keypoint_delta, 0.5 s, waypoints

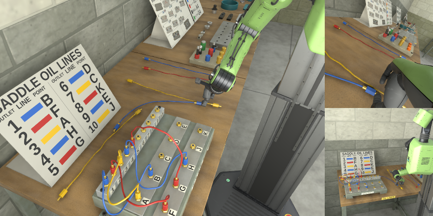R 196 685 841, -20 98 4, 21 1 98, 15, tips 17 26 106, 17 68 108, 7 44 74, -10 40 66. Base. Camera 706, 2 65 76, 100 -3 0

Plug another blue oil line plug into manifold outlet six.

R483528505501501504499500495t500500500i500500500m500500500r500500500 B500500500
